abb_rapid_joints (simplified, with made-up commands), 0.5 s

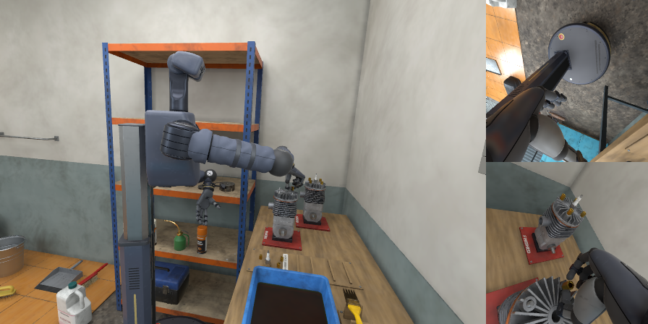R joints 79 3 -87 74 48 -67 57, 604 114 256, -1 -1 -100, 94 35 -1, 8, tips 16 30 107, 18 63 108, 6 43 65, -10 41 57, -22 41 52. L joints -39 14 9 136 54 -102 136, 198 149 120, 26 -88 -40, 57 -20 80, 96, tips 15 12 123, 21 -106 124, 4 -106 125, -13 -107 122, -28 -104 102. Torso joints 826. Base. Camera 116 -969 602, 20 96 -18, 98 -19 5
T_ROB_R: MoveAbsJ [78.7,2.6,-87.5,74.0,48.3,-67.3,57.4], v10, fine, tool0;
T_ROB_R: g_MoveTo 8.4;
T_ROB_R: Set_thumb [16.4,29.9,106.7];
T_ROB_R: Set_index [18.0,63.1,107.6];
T_ROB_R: Set_middle [6.5,43.4,64.8];
T_ROB_R: Set_ring [-10.1,40.7,57.1];
T_ROB_R: Set_little [-22.0,40.9,52.5];
T_ROB_L: MoveAbsJ [-38.6,14.0,9.2,135.9,53.8,-101.9,136.0], v10, fine, tool0;
T_ROB_L: g_MoveTo 96.0;
T_ROB_L: Set_thumb [15.1,12.0,123.1];
T_ROB_L: Set_index [21.1,-105.7,124.2];
T_ROB_L: Set_middle [4.0,-106.2,125.3];
T_ROB_L: Set_ring [-12.5,-106.9,121.6];
T_ROB_L: Set_little [-28.1,-104.4,102.2];
Set_torso [826.3];
Set_base [0.0,0.0,0.0];

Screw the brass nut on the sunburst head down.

T_ROB_R: MoveAbsJ [77.9,5.0,-83.4,62.7,84.4,-53.0,-13.0], v100, fine, tool0;
T_ROB_R: g_MoveTo 8.1;
T_ROB_R: Set_thumb [17.3,30.4,106.2];
T_ROB_R: Set_index [17.6,63.1,107.4];
T_ROB_R: Set_middle [6.5,43.3,73.2];
T_ROB_R: Set_ring [-9.9,40.3,65.6];
T_ROB_R: Set_little [-21.3,38.7,59.8];
T_ROB_L: MoveAbsJ [-38.5,14.0,9.2,135.8,53.8,-101.8,135.9], v10, fine, tool0;
